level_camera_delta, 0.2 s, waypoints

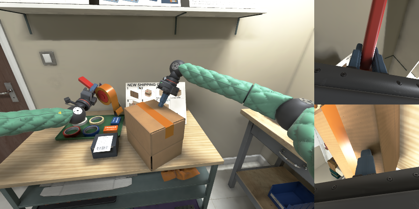R 21 339 692, -42 86 -28, 72 51 47, 0. L -353 274 780, 14 -32 94, 36 -86 -35, 22. Base. Camera 572, 0 44 90, 100 0 0

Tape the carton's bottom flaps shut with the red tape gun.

R500505500500500499500 L447519468486477486478 B500500500
